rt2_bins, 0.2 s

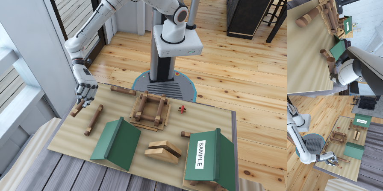R 554 -578 89, 55 -40 -73, 64 77 6, 5, tips 22 47 176, 22 85 177, 9 62 91, -14 59 80, -31 59 73. Base. Camera 1177 -322 872, -63 7 -77, 10 99 0

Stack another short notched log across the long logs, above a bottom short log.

0 133 144 136 134 136 106 255 128 128 128 128 128 128 128 129 127 128 128 128 128 128 128 128 128 128
